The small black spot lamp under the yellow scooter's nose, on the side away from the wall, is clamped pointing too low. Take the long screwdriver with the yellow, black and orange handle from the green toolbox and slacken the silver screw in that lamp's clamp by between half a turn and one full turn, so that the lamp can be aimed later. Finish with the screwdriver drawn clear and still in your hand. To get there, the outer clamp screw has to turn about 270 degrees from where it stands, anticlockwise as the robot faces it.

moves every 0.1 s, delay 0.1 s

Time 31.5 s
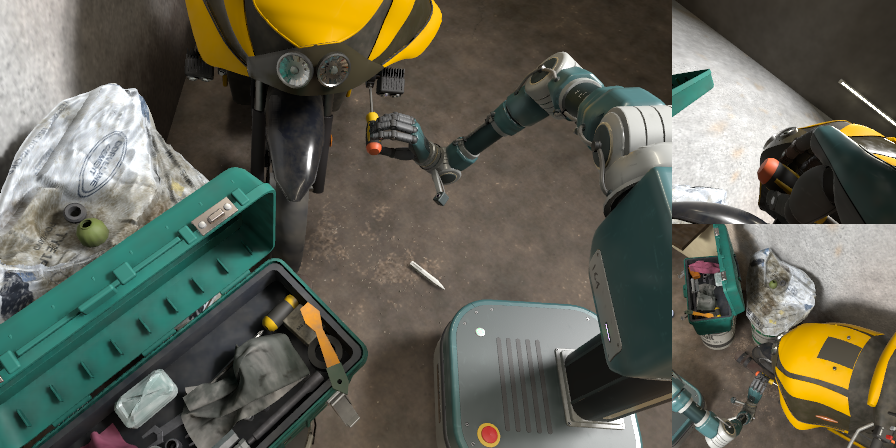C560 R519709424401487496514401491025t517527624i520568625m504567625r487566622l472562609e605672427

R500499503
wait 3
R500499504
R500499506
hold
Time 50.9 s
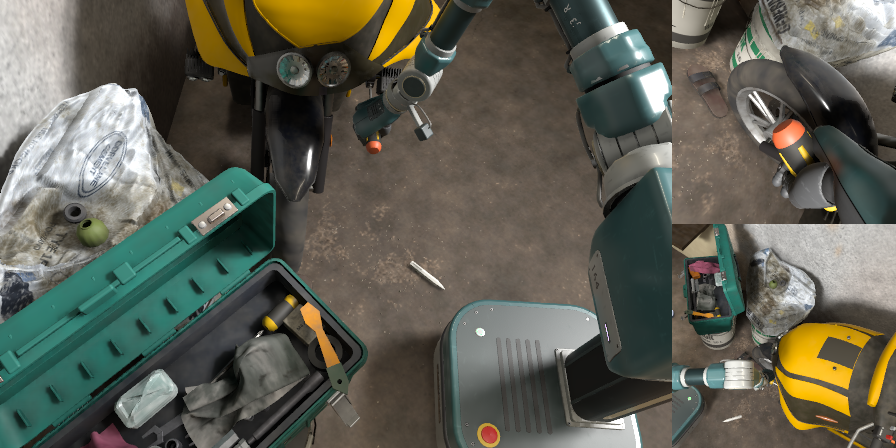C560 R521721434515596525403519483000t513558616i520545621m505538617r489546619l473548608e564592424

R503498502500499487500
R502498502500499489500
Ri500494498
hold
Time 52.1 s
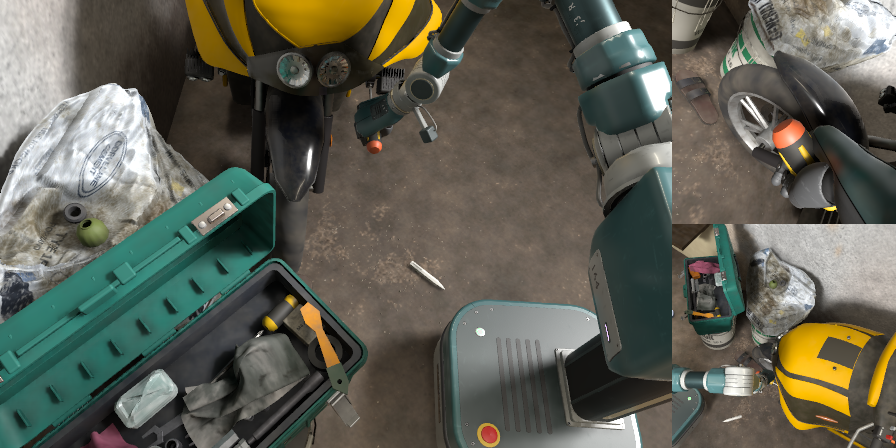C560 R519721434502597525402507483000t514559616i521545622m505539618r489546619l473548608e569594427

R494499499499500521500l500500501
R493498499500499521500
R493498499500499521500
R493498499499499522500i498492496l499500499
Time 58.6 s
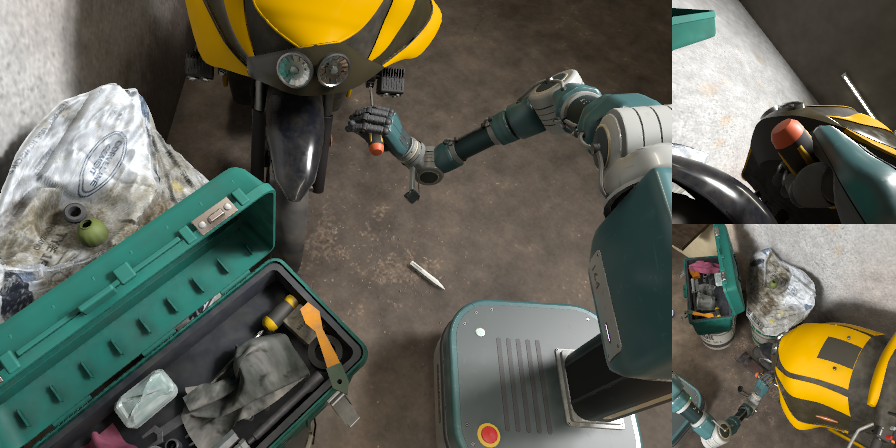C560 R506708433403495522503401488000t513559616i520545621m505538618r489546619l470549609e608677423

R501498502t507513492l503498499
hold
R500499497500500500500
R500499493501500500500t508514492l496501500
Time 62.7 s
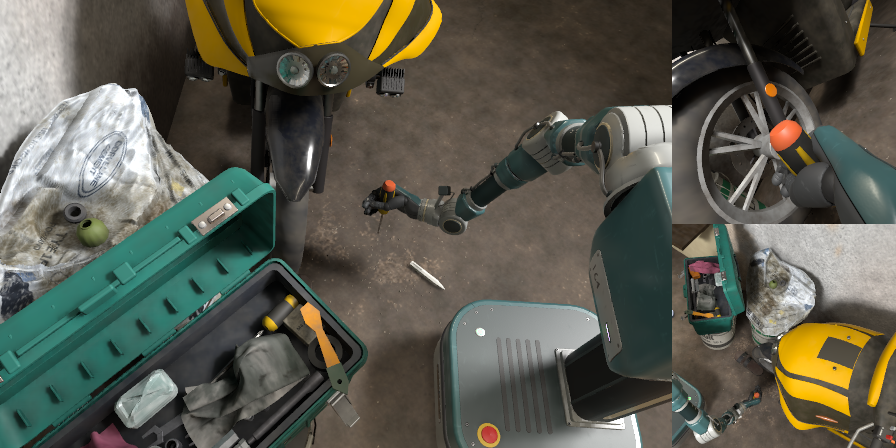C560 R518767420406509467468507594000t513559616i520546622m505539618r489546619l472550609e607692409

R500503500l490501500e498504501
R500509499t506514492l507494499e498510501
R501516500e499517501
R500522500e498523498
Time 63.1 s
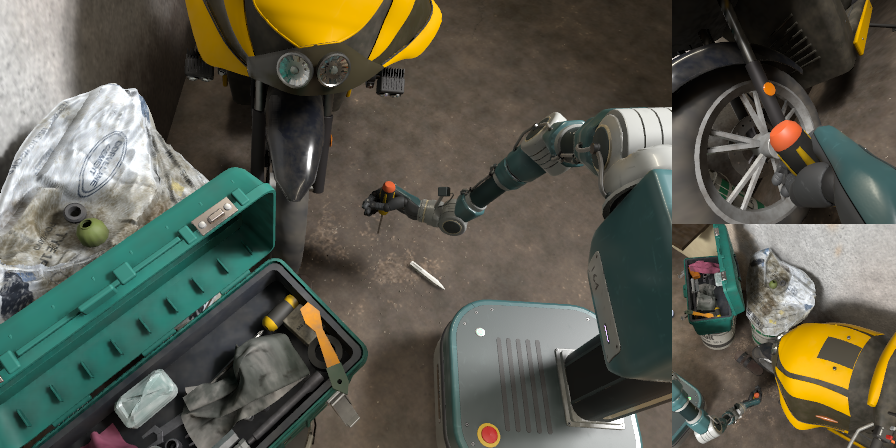C560 R518769420406510467468507594000t514559616i520546622m505539618r489546619l466554610e606694409

R500527500t509514491l490502500e495527495
R500525499l488503500e496526496
R500522499e498523498
R500519500t506514491l508493498e501521501
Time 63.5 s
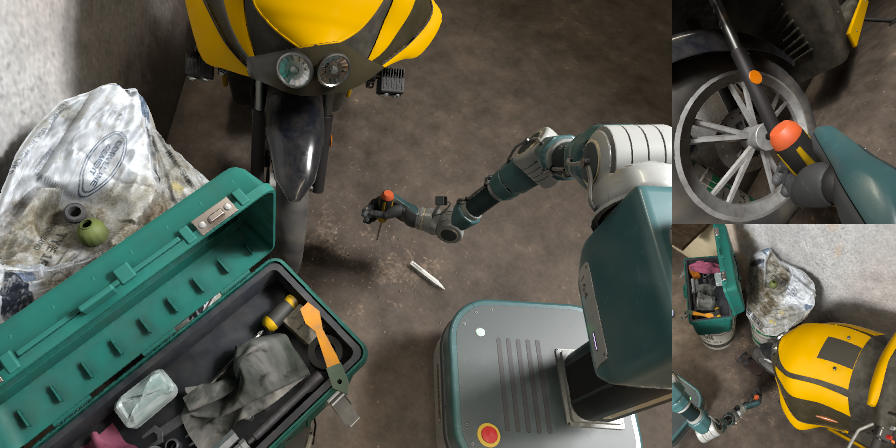C560 R518779420406510467468506594000t514559616i520546622m505539618r489546619l465554611e605704408

R500520500e501521501
R501521500e500523500
R501522499t509514491l489502500e499523499
R500520500e499522500
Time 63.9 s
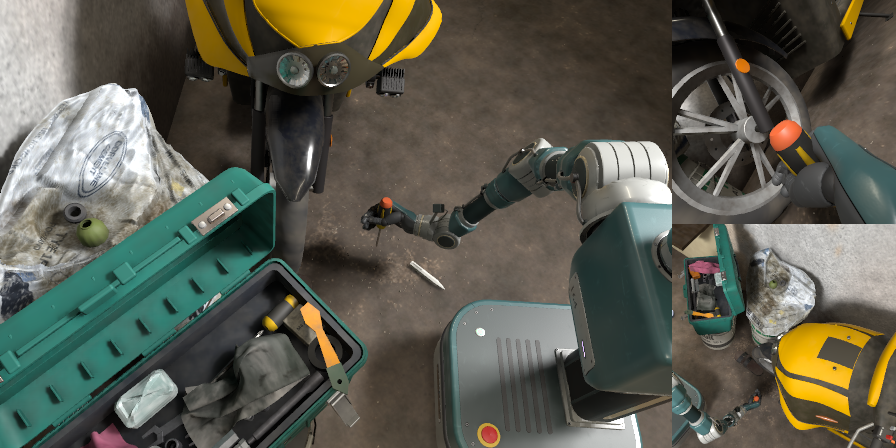C560 R518788420406510467468506594000t514559616i520546622m505539618r489546619l471549609e605712408

R499520500e499522500
R500519500t507514491l508494498e500521501
R500520499e500521501
R501517500e502520503
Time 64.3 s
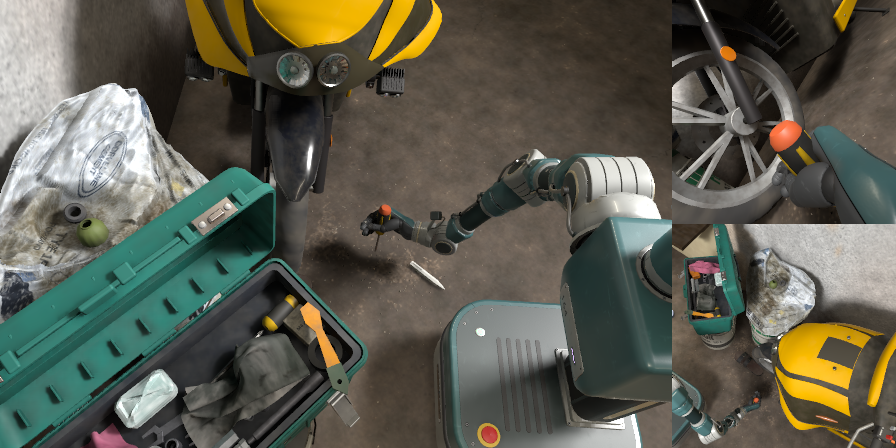C560 R518797420406510467468506594000t514559616i520546622m505539618r489546619l466554610e605721408

R500513500t510514491l489502500e504517505
R500506500e503509504
R500501500t507514491l504498500
R501499500500499500500
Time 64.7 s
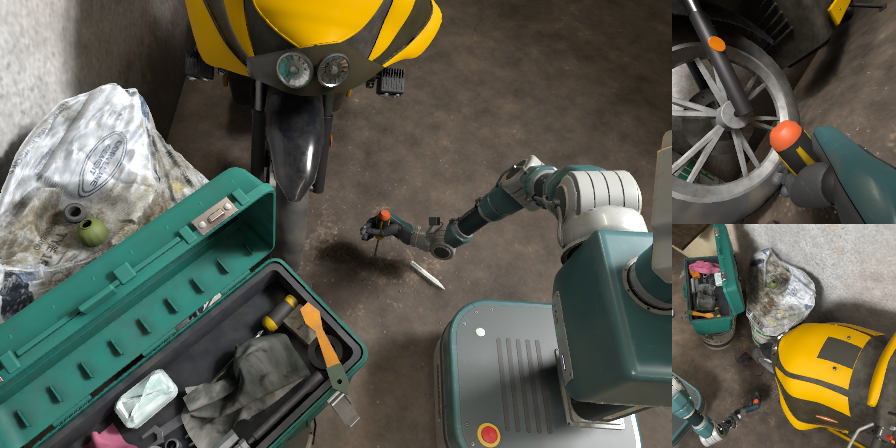C560 R518802420406510467468506594000t514559616i520546622m505539618r489546619l465555610e606727409

hold
Rt510515490l488501500
hold
R500501500
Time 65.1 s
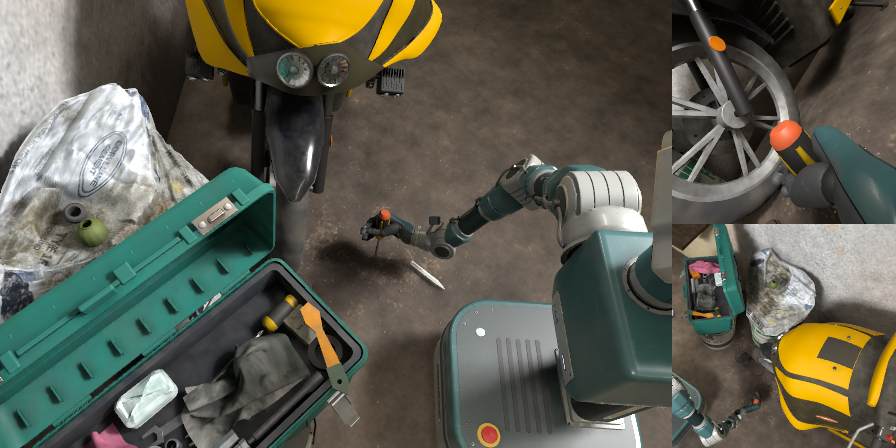C560 R518802420406509466467507594000t514559616i520546622m505539618r489546619l468550610e606727409

R500503500t507514491l508493498
R500505499
R500506499
R500506500t510515490l488502500
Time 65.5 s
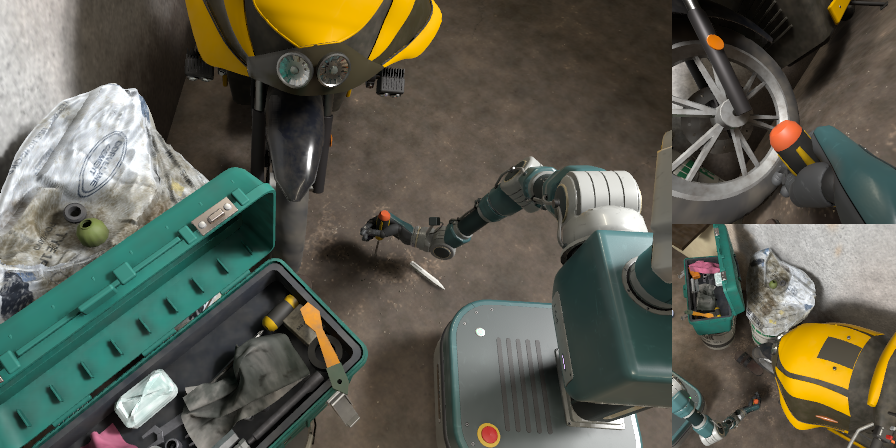C560 R518803420406509467467507594000t514559616i520546622m505539618r489546619l470550609e606728408

R500505500t511515490l486503500
R500505499
R500506499t507514491l508493498
R500506500
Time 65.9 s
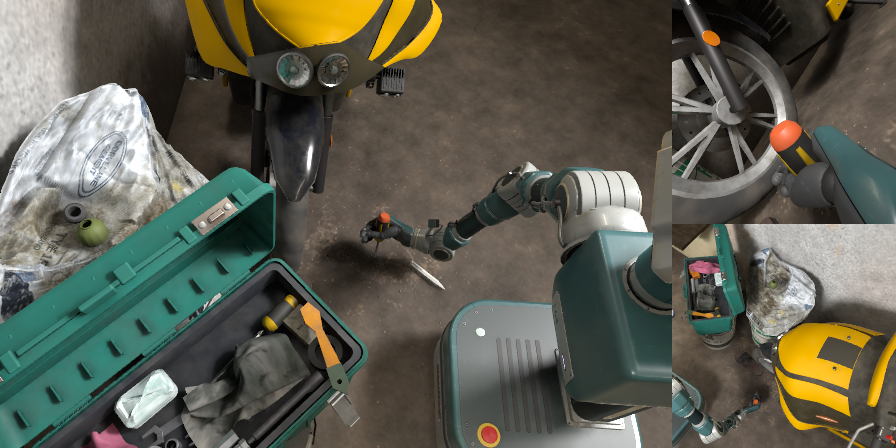C560 R518806419406509466467507594000t514559616i520546622m505539618r489546619l463557611e603730405

R500506500
R500505500t510515490l489502500
R500506500
R500499499t507514491l504498499
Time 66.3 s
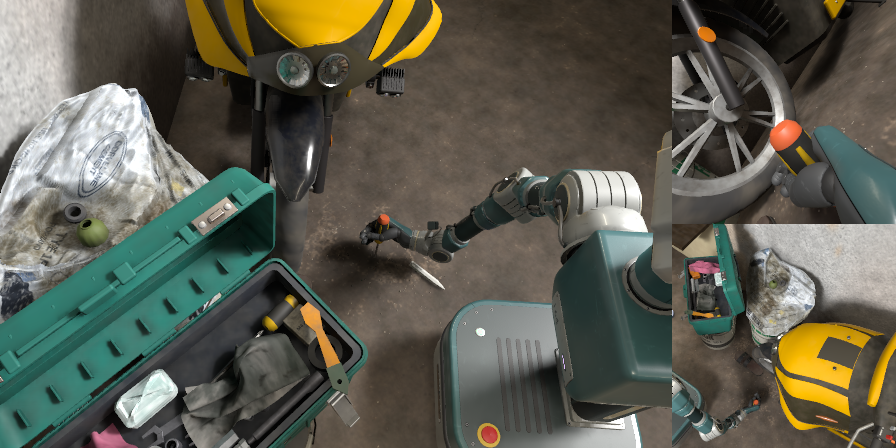C560 R518808420406509467467506594000t514559616i520546622m505539618r489546619l469550609e602731404

R501498498
hold
Rt510515490l489502501
Rl487504501
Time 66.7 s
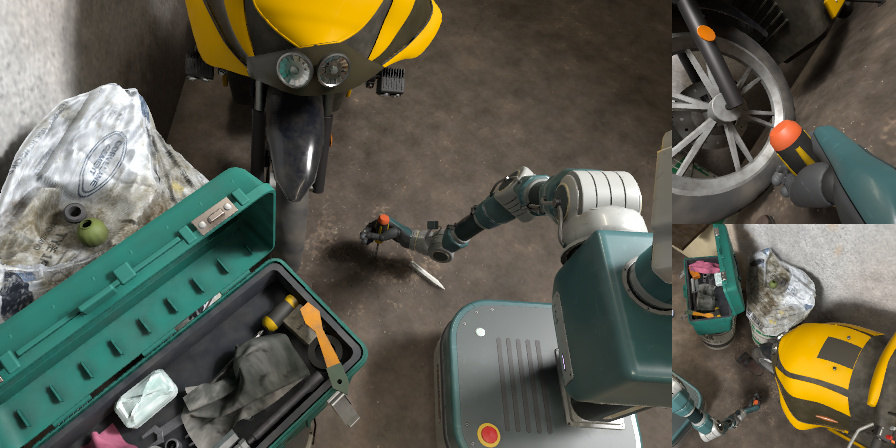C560 R518808420406510466467507594000t514559616i520546622m505539618r489546619l472549609e603731404

hold
Rt504508495i500495498m500502502l506495499
Rt501501499i500499499m500501500l505495499
Rt500499500i500501500r500501500l503498499
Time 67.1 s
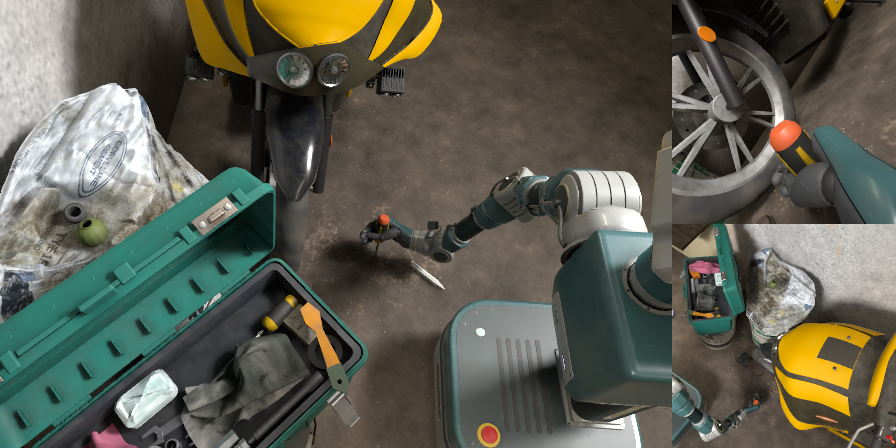C560 R518808420406509466467507594000t514559615i521546622m505539618r489546619l467553610e602731404

Rt499498501i499501500m500502501r500502500l499502500
Rt499497501i500502500m500504501r500503500l499503500
Rt499496501i500503500m500505501r500503500l500504500
Rt499485505i501510502m499514504r500509501l501507500
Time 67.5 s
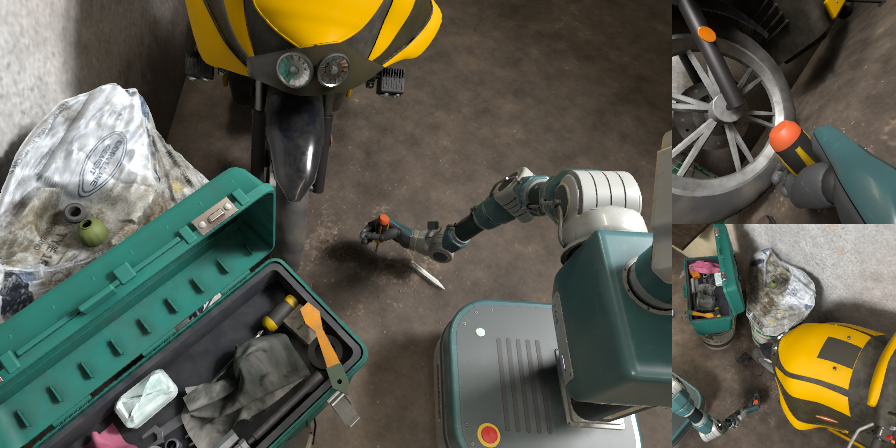C560 R518808420406509466467507594000t514559615i522547621m505539617r489548619l468554610e602731404

Rt499474509i500515503m499515505r499510502l503507500
Rt499466511i500519505m498515507r499509502l503507500
Rt500459511i500518506m498519508r499505501l503503500
Rt500452511i502513506m497519508r500503501
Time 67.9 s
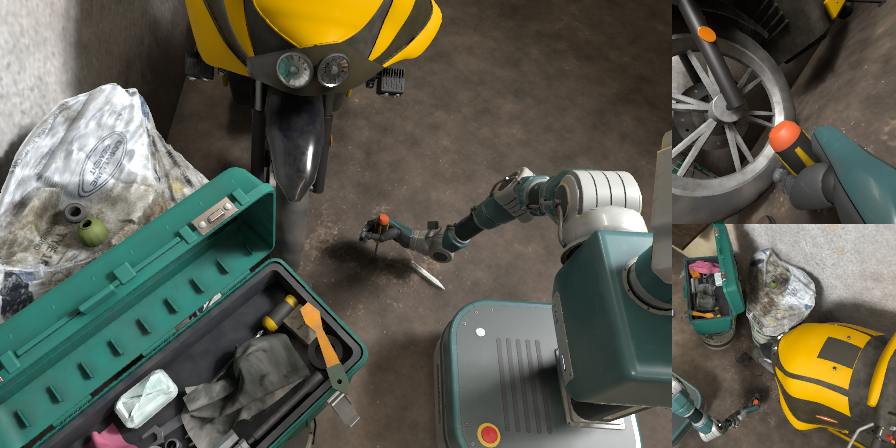C560 R518808420406509466467507594000t514558614i521549621m505541615r488559621l471563610e602731404

Rt500456510i502513506m497519507
R500498500t498470509i503514506m496518507r500501500
R500495501t497474508i503515506m496517508
R501490502t497475507i503515506
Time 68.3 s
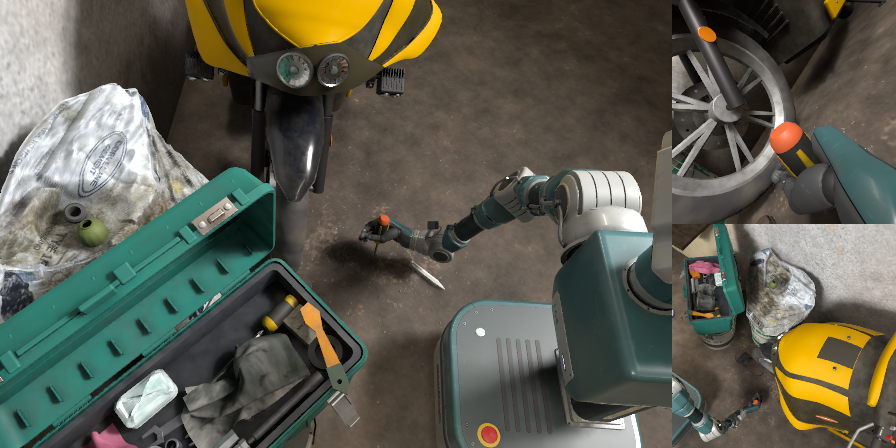C560 R518808420406510467467507594000t514556614i522548622m505544614r488561622l472563610e603731404

R501486503m496516509
R501483503t496474507i503516505m496517509
R501484503i501506502m497514507
R501486502t499495502i499500500m499506503
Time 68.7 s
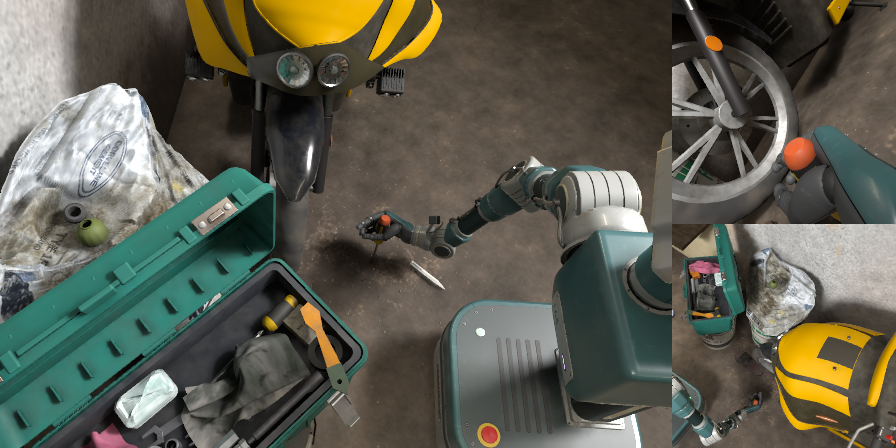C560 R518802421406510467467507594013t512533621i525564628m501558622r487562622l472563610e606727409

R501490501t501500502i499499500m499504502
R501492501i499500500
R501496500t502501501i498500499
Rt502501501i498498498
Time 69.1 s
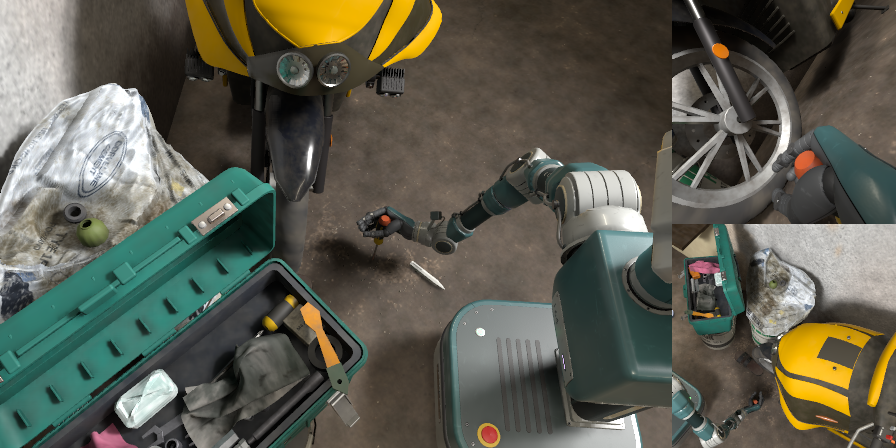C560 R518799421406510467467507594017t512531623i524563628m500563625r487561622l472563610e609724412

hold
hold
hold
Rt501499500i499495499m501502500r500498500l501497500
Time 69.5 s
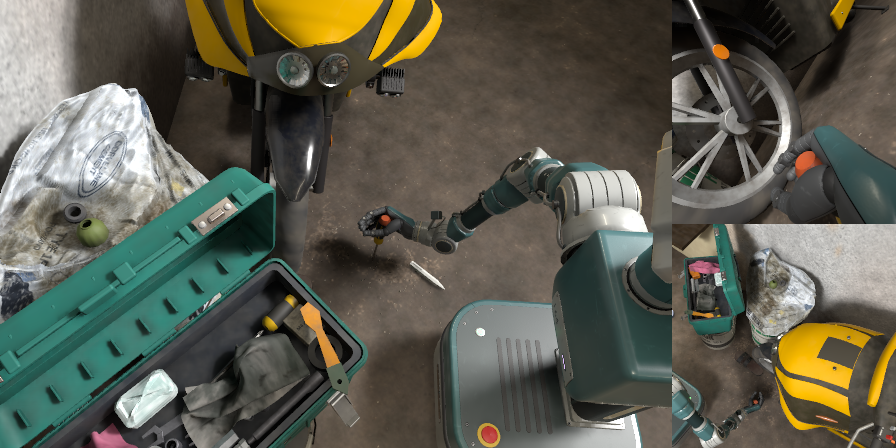C560 R519799422406510467467507594015t514532623i522561626m500563625r487561622l472563610e609724412

Rt501502500i499492499m501498500r500495500l501494500
Rt501502501m500498500r500495500l500494500
Ri500494500m500498500r500495500l500494500
Rt500503500m501497500r500495500l500495500
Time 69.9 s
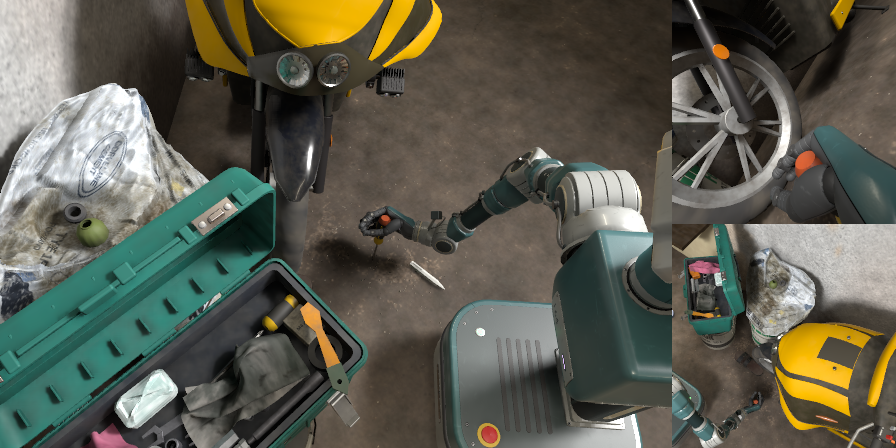C560 R519799421406510467467507594009t514533624i521553626m501562625r487556622l472556610e609724412

Rt500499500r500495500
Rm501496500
Rm501496500
Rm501496500
